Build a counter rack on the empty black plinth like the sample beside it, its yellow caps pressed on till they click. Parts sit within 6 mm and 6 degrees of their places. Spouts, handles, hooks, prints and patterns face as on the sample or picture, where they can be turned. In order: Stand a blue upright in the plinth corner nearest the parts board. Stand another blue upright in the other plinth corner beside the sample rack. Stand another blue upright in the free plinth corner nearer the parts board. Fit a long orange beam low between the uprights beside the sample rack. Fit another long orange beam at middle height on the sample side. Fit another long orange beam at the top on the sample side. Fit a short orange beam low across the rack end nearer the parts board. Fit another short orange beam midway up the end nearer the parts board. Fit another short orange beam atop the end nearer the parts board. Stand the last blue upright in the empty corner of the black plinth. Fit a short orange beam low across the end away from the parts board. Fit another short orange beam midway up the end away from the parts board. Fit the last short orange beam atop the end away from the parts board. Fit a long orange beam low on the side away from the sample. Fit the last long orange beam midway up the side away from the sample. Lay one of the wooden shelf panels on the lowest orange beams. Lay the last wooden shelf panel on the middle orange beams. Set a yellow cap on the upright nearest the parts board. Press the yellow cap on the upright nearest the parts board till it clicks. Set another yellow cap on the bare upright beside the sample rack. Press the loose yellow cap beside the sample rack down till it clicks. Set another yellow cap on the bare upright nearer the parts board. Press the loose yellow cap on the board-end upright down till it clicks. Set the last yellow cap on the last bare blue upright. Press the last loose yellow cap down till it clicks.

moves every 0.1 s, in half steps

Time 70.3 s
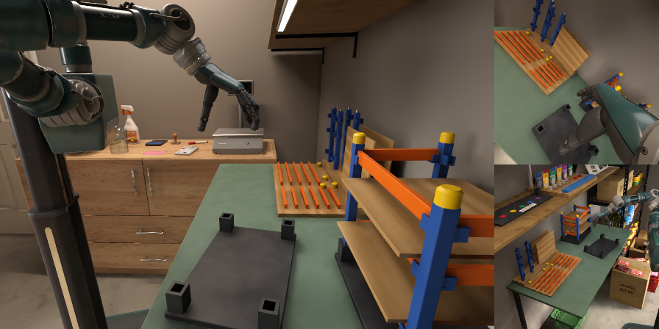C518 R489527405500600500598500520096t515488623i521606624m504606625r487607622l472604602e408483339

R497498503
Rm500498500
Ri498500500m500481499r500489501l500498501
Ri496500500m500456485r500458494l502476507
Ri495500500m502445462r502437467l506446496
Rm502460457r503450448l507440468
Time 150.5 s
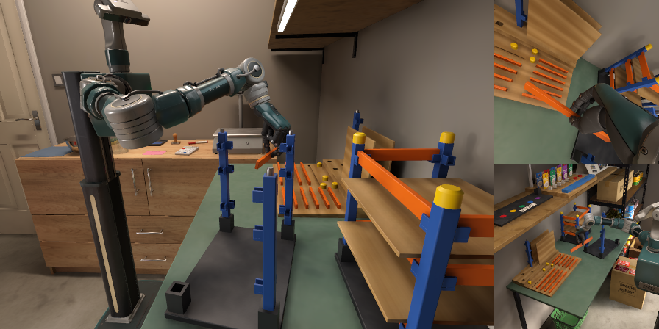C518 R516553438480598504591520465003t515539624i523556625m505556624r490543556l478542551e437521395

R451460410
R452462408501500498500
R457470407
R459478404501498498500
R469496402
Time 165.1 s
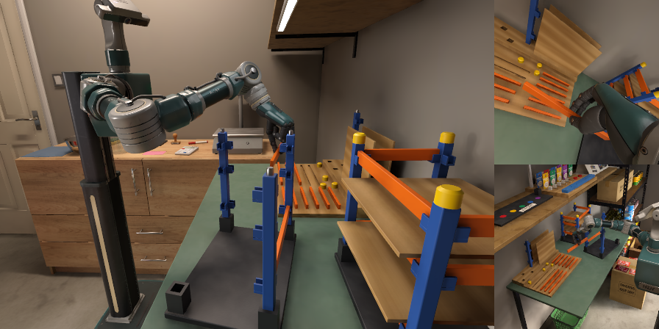C518 R521552440494600501596506472003t515538624i524556625m506556625r490542556l478541551e440525398

R450462409500508503500
R448460410500508503500
R448460410500506503500
R450462409500506503500
R456468404502504504500e431478467
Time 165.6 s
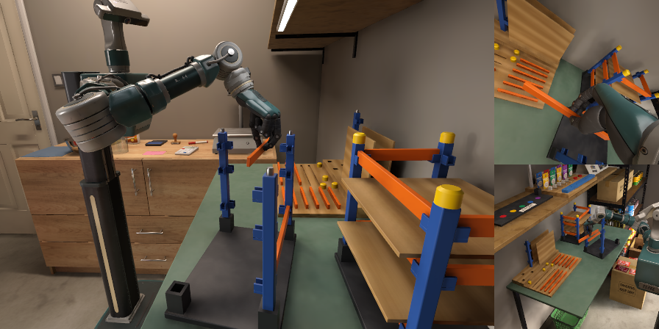C518 R508542416492600502594509467003t515538624i524556625m506556625r490542556l478541551e422520386

R465476400502502504500e434482472
R476486397502500504500e446488480
R484496393500498506500e459490486
R494502391502494507500
R501508392500494506500
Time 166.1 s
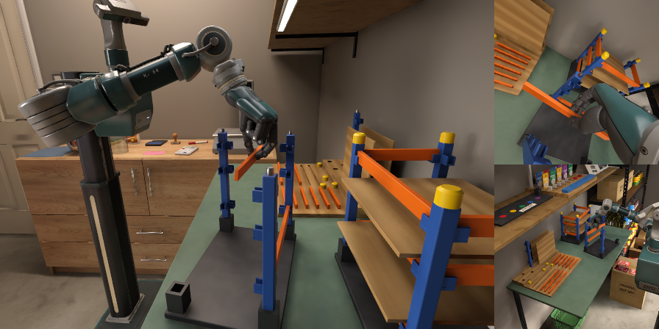C518 R503540388487599505594514469003t515538624i524556625m506556625r490542556l478541551e410517381

R507514397500494506500
R513514406502494504500
R520514422502494504500
R524514442500494503500
R525510466
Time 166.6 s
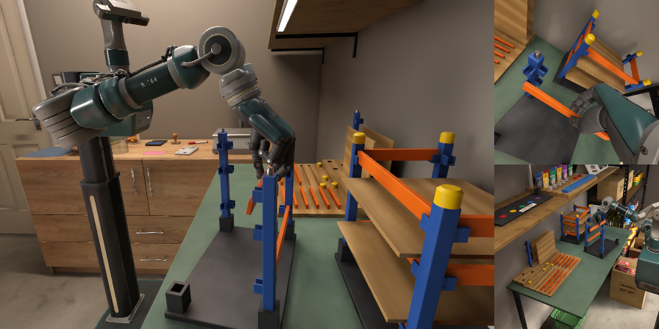C518 R508545367482598506595518475003t515538624i524556625m506556625r490542556l478541551e415518383

R519504485
R508500497
hold
hold
hold
hold
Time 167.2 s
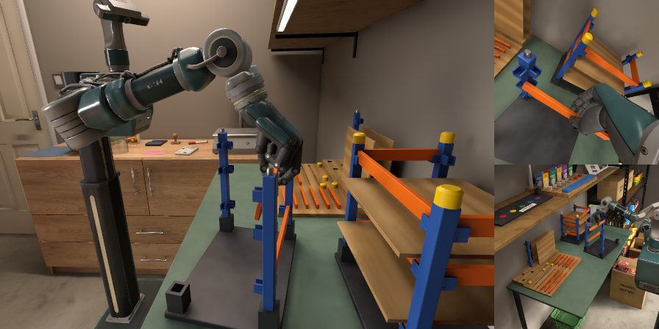C518 R510546365483598505595518475003t515538624i524556625m506556625r490542556l478541551e418518384

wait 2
R502498504497500500500
R507498504496502499500
R516502500496502499500
R520506499497500500500
R516508500
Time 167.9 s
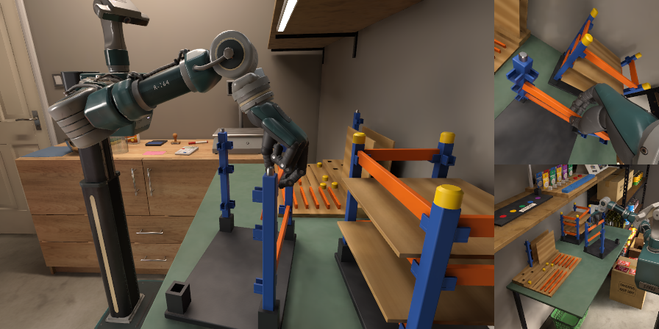C518 R513546365483598503595517474003t515538624i524556625m506556625r490542556l478541551e421518385

R508508499
R507506501
R508504499500500497500
R504506501496500489500
R493508502494500479500
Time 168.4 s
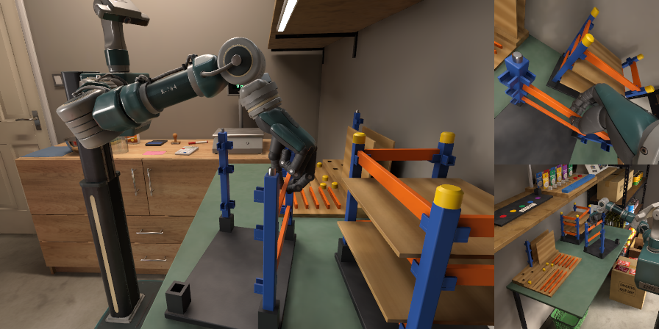C518 R516548364484599502595516474003t515538624i524556625m506556625r490542556l478541551e422519386

R486508504494500476500
R486508504494500479500
R492504506496500486500
hold
hold
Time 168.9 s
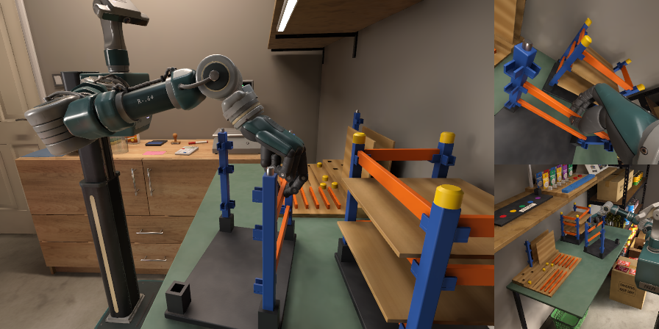C518 R514551364500600497596499473003t515538624i524556625m506556625r490542556l478541551e411521382

hold
Ri498489496r500501499l500501499
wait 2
Rt501510497i498494498m500495498
Rt500501500i499500500m500499500r500499501l500499501
Rt500499500i500501500m500501500
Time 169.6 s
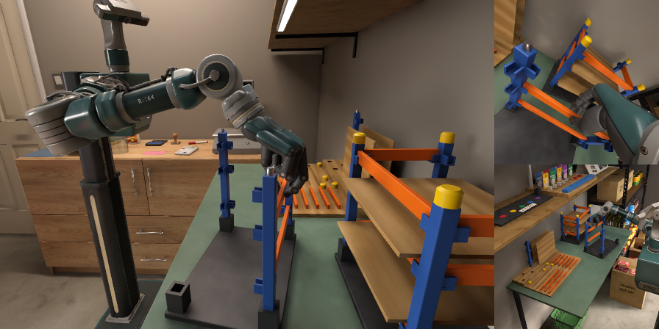C518 R515551364500600498596499473004t515537625i523556625m506557625r490543556l478542551e411521382

Rt500499500i500502500m500502500
Rt500499499i500502499m500502499
Rt500498500i500503500m500503500
Rt500498500
Rt500498500m500501500r500500502l501500501
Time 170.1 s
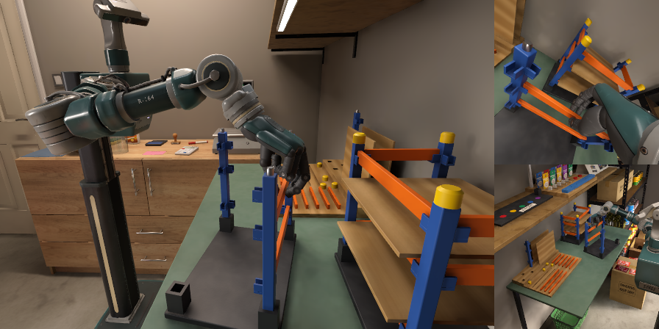C518 R515551364500600497596500473011t515534625i524560625m506560625r490542557l478541552e411521382

Rr500498503l501499504
Rr500499506l501499503
Rr500499504l501499505
Rm500501501l500499504
Rr500500502l500500504
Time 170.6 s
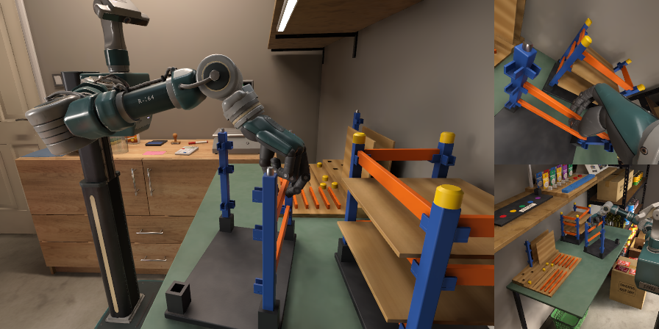C518 R515551364500600497596500473012t515533624i524560625m506560625r490540562l479539557e411521382

R497492503r500500502l500500502
R497482503
R493468505r500500502
R481458507
R466460515
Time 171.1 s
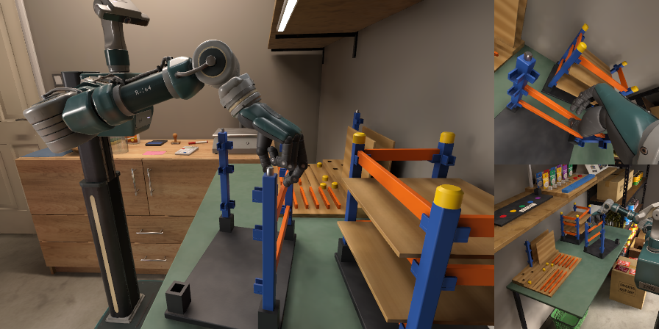C518 R512544365500600497596499473012t515533624i524560625m506561626r490540565l479539559e411519382

R458472524t500499500
R461478545
R475478571
R487474594498500499500
R496472608498500496500e507494501
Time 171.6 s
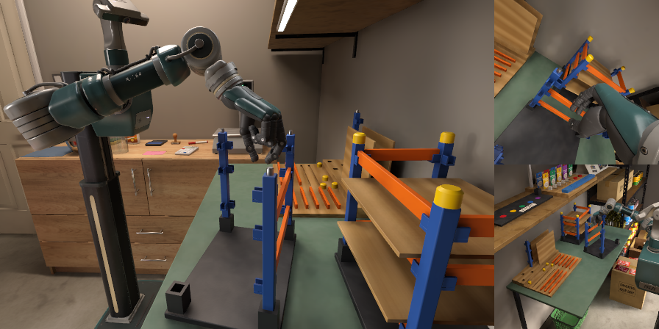C518 R506538381501600496596498473013t515533624i524560625m506561626r490540566l479539559e405518380

R499474613e520494504
R504478615500498497500e535498509
R509486614e545504512
R515496617
R521512613500496500500
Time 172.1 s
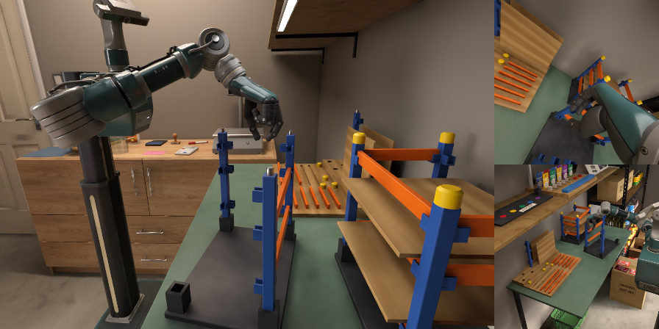C518 R509535410503600496596496474013t515533624i524560625m506561626r490540566l479539559e414518383

R526526610
R530536603500496500500
R532544594502494501500
R530544582
R524536564502496501500
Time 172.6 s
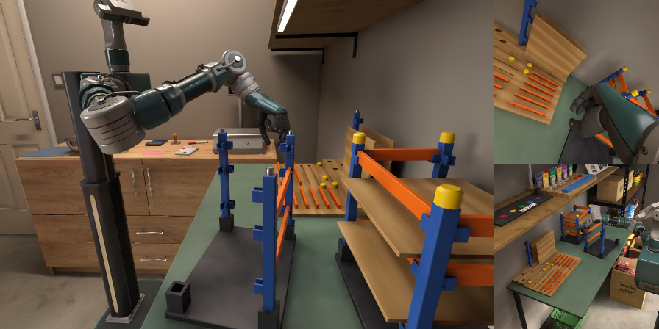C518 R518545434502600496597497478013t515533624i524560625m506561626r490540566l479539559e430523391

R516526548e528508519
R511516536500498500500
R511516539500498500500
R518522553500496500500
R529532570500496500500
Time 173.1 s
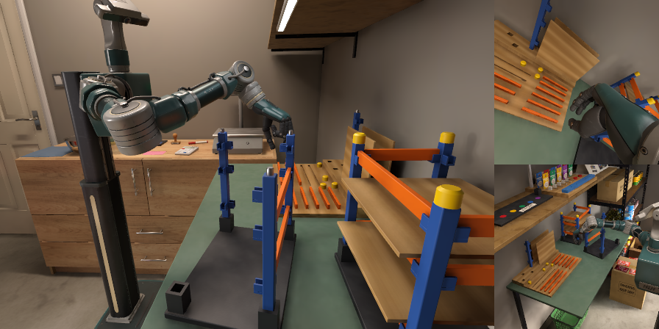C518 R522551445502600496598498481013t515533624i524560625m506561626r490540566l479539559e438526396

R535538588502496501500
R537542598502494501500
R537542598501494498500
R537544598501494498500e550518565
R537546598502494501500e549512569
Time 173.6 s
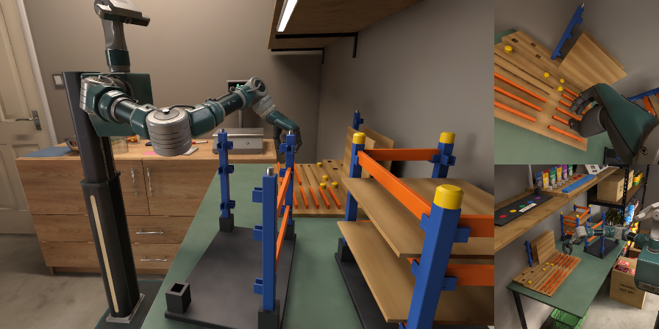C518 R533563470501600498599499485013t515533624i524560625m506561626r490540566l479539559e452531412

R537544598502494501500e546516575
R536544595500494500500e541520578
R535544594501494498500
R533544590501496498500
R532548586500496500500
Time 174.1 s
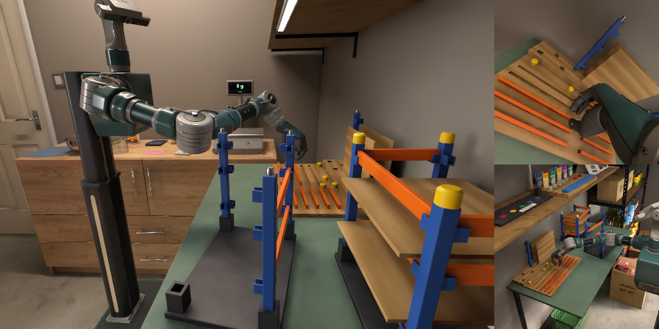C518 R543575494500600498599500490013t515533624i524560625m506561626r490540566l479539559e462536432

R531548580500496500500
R526548570500496500500
R521548558501496498500
R514542542
R506530524501498498500
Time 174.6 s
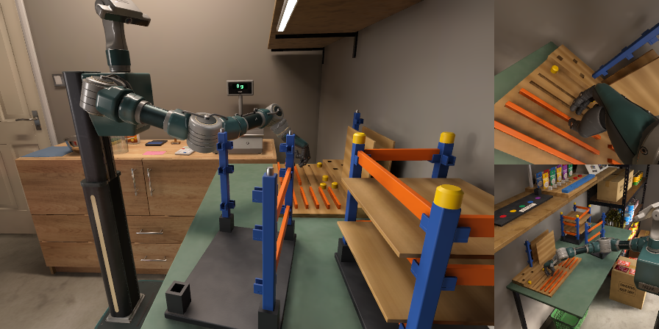C518 R549587508499600498600500493013t515533624i524560625m506561626r490540566l479539559e466540450

R501518511
hold
hold
hold
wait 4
R499504502e503494503
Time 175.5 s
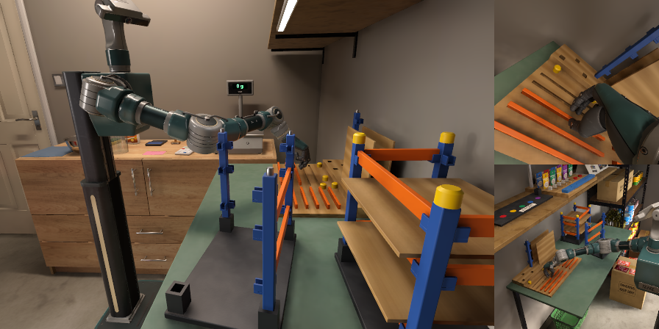C518 R549589509500600499600500494013t515533624i524560625m506561626r490540566l479539559e466541451

R499512502
R497520500
R497526500
R497522500
R497514503
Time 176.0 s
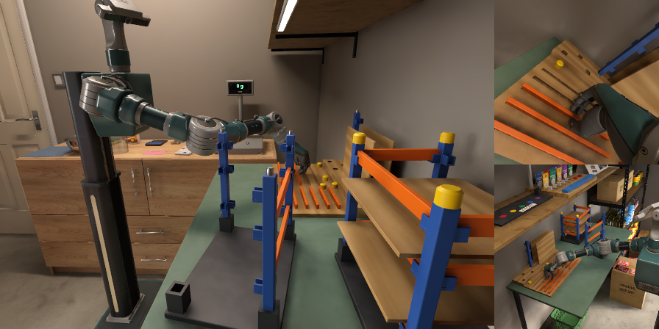C518 R549594508500600499600500493013t515533624i524560625m506561626r490540566l479539559e465542451

R497506503
hold
hold
Rt500503500i500497500m500496500
Rt500505500i500495500m500494500
Ri500495500m500494500
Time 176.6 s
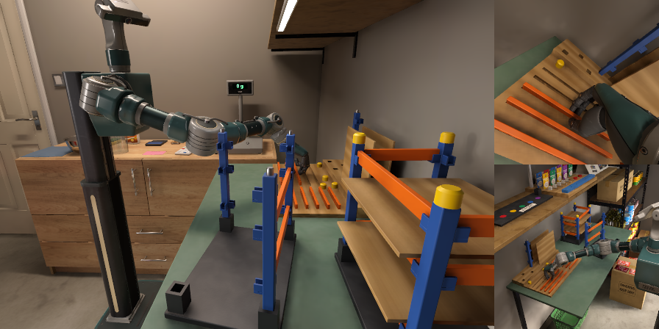C518 R549594509500600499600500494008t515535624i524558626m506558626r490540566l479539559e465543451

Rt500505500i500494500m500494500
Rt501501499i500498499m500498499
Rt501509497i499496498m500496497r500500499l500500499
Rt502517494i498494497m500493496r500500497l500500497
Rt502522492i498491496m499491495l501500497
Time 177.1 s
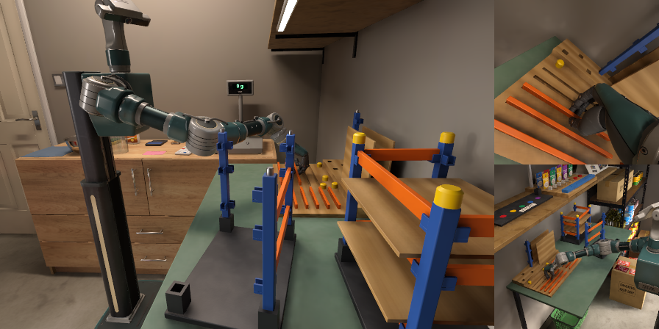C518 R549594509500600499600500494004t515536624i524555625m507555625r491540564l478539558e465543451

Rt502520492r500500497
Ri498490496m499490495r500500497l501501498
Rl501501498
Rr499500497l500500498
Rl500500498
Rr500501497l500500498
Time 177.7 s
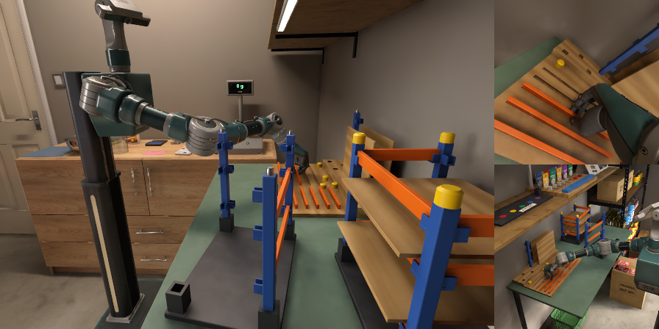C518 R549594509500600499600500494003t515537624i524555625m506555625r490540559l479540553e465543451

R499488502
R497474500r500501498l500501498
R497454497
R492442491499500502500
R484438470r499502499l500501499
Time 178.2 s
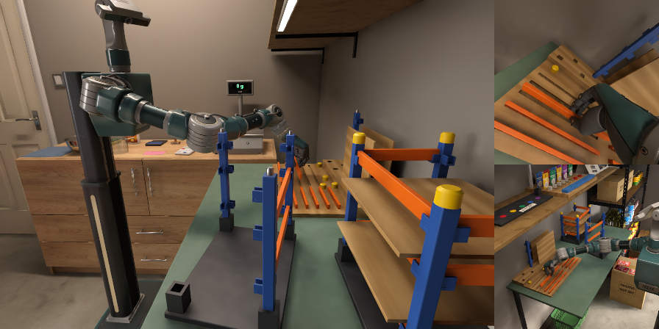C518 R548585507499600498600501494003t515537624i524555625m506555625r490541557l478541551e466540449

R474442448500500503500
R467444429500502503500e488478426
R463448420499502504500
R460450415499500504500
R458452414500500506500
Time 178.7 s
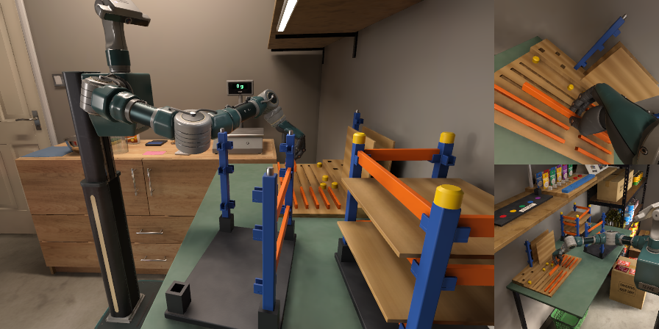C518 R540571487497600499600503493003t515537624i524555625m506555625r490543556l478542551e462535431

R458452411
R458452408499502504500e461478423
R458452408499502504500e458476426
R458450408500502503500e452474427
R458452408500502503500
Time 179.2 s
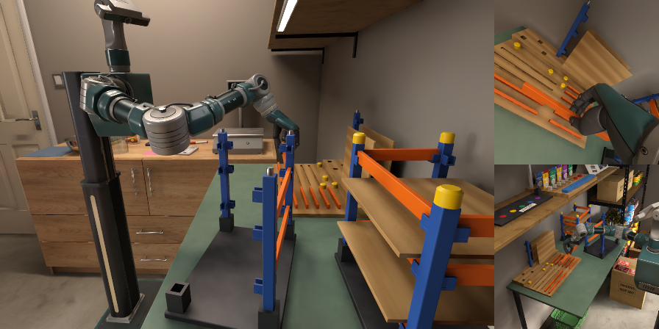C518 R529559463494600499599506491002t515537624i524555625m506555625r490543556l478542551e451530410

R461448408500504500500
R461448408498506499500
R461448408498506499500
R462448409500506497500
R462446409500506497500
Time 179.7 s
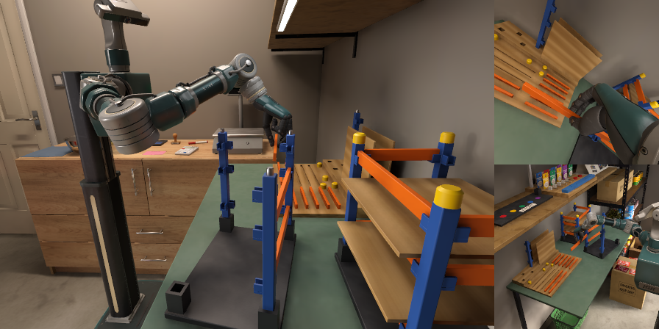C518 R519546439496600500599504486002t515537624i524555625m506555625r490543556l478542551e436525395

R462446409498508496500
R461446411498508496500
R465454409500506497500e436474463
R469462404500506497500
R473472397498506499500
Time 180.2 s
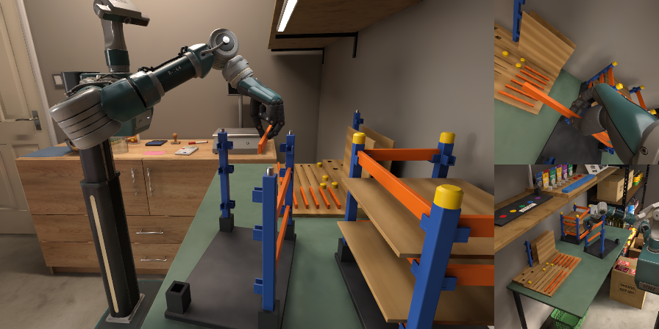C518 R511535414499600500598501480002t515537624i524555625m506555625r490543556l478542551e420519385

R478482394500506500500
R481486391500506500500
R482488392
R483490395499504502500
R486492398500504503500
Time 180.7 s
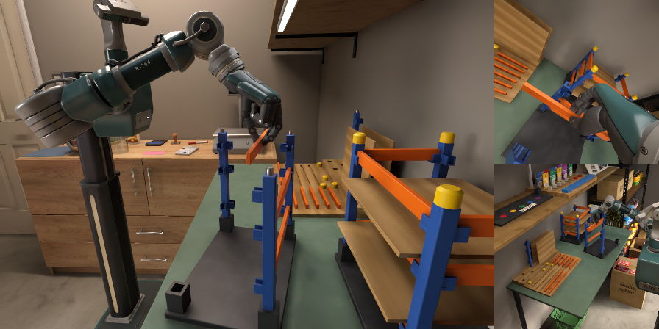C518 R506532385498600500597502476002t515537624i524555625m506555625r490543556l478542551e409517381

R492492403500506503500
R499490412500504506500
R511492430501502508500
R521496452501502511500
R521498476501502511500
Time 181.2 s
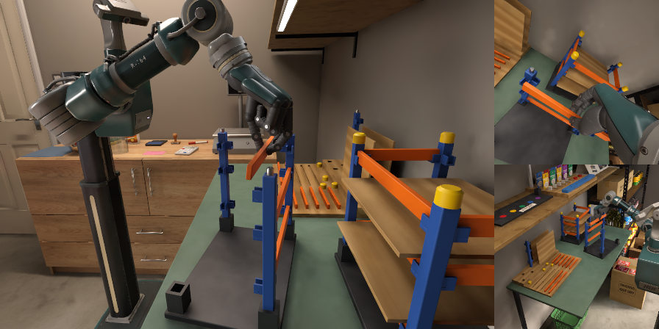C518 R508531366491600502596509474002t515537624i524555625m506555625r490543556l478542551e414516383

R517498493501500508500
R507498501500500506500
hold
hold
hold
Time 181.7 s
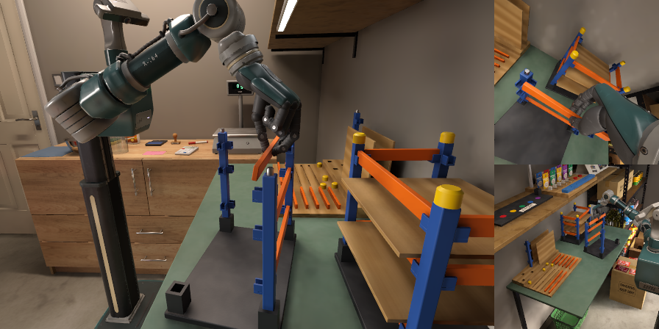C518 R509531365487599503596513474002t515537624i524555625m506555625r490543556l478542551e420515385

hold
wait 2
R503498503500500497500
R509500502
R516502500e516494506
R520502499
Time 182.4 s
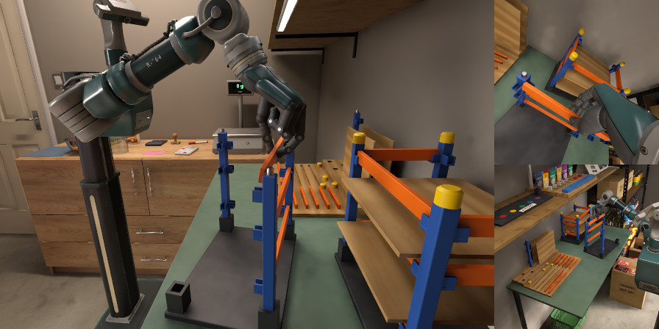C518 R512532365488599503596512474002t515537624i524555625m506555625r490543556l478542551e421515385

R517504499
R510506501
R508506499
R508506499500500497500
R503506503498500490500
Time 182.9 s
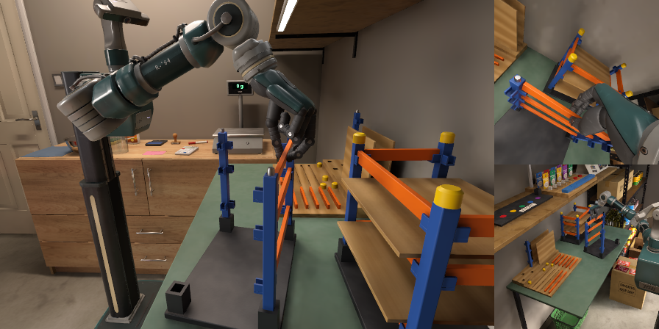C518 R516534364490599503596511474002t515537624i524555625m506555625r490543556l478542551e424514387

R493508505495500485500
R488506505494500482500
R488508505496500483500
R493504505498500487500
hold
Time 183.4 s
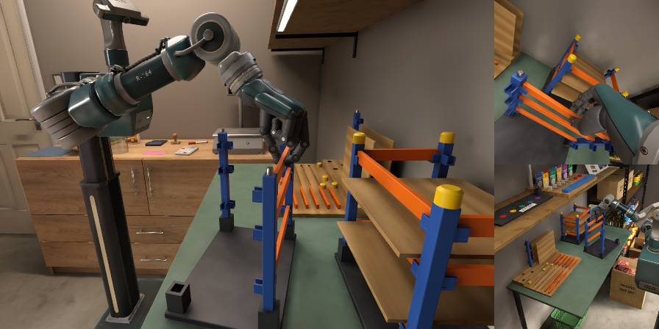C518 R515536364503600499596497474002t515537624i524555625m506555625r490543556l478542551e415518383

hold
hold
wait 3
Rt501510497i499495499m499495498
Rt499500500i500499500m500499500
Rt500499500i500501500m500501500
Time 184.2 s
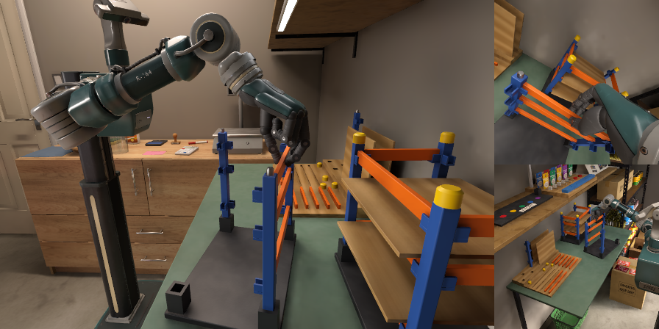C518 R515536364503600499596497474005t514536624i524555626m506556626r490543556l478542551e414518383

Rt500499500i500502500m500502500
Rt500499499i500503499m500502499
Rt500498500i500503500m500503500
Rt500498500m500502500
hold
Ri500501500m500502500r500499502l500499501
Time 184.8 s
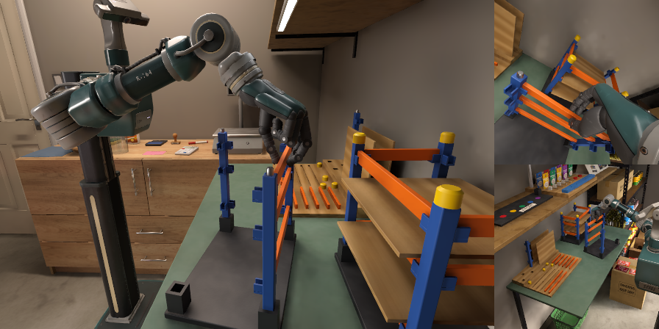C518 R515536364503600499596497474011t514533624i524559626m506559626r490543556l478542551e414518383

Rr500498506l501498505
Ri500501500r500499505l500499504
Rl500500504
Rr500500502l501499504
R497492503r500500502
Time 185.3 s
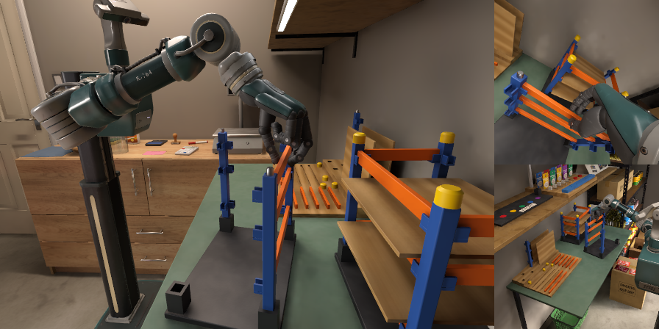C518 R515536364502600499596497474013t514533624i524560626m506561626r490541562l478539557e414518383

R497482503498500496500r500500502l501499503
R502474510498500493500r500500502
R510470522497500492500r500500502
R527474542497498492500
R544484562497498495500r500499501
